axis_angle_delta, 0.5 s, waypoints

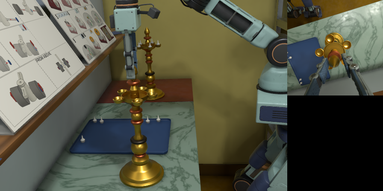R 463 374 381, 1 1 -100, -21 98 1, 40. Base. Camera 110 1185 630, 34 -87 -36, -94 -34 -7

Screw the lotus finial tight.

position: 0.0 0.0 -0.1; rotation: -0.01 0.00 1.00 50.6
base: 0.0 0.0 0.0
